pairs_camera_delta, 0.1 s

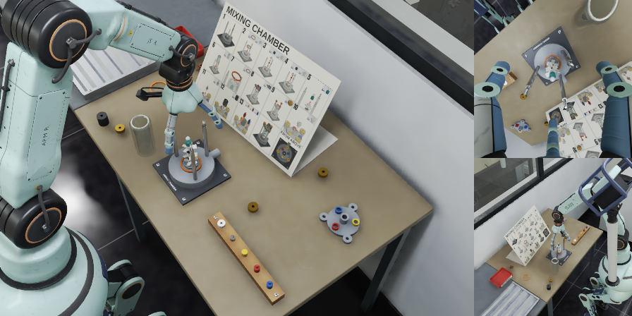R -125 -80 1353, 2 59 81, 46 -72 52, 142, tips 0 -81 147, 70 40 147, -70 41 147. Base. Camera 1235, -1 -59 -81

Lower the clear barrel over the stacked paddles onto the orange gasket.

position x=-1 y=-4 z=-3 grip=-10 thumb thumb_x=+0 thumb_y=+12 thumb_z=+0 index index_x=-11 index_y=-6 index_z=+0 middle middle_x=+10 middle_y=-6 middle_z=+0 | base forward=+0 left=+0 turn_left=+0.0
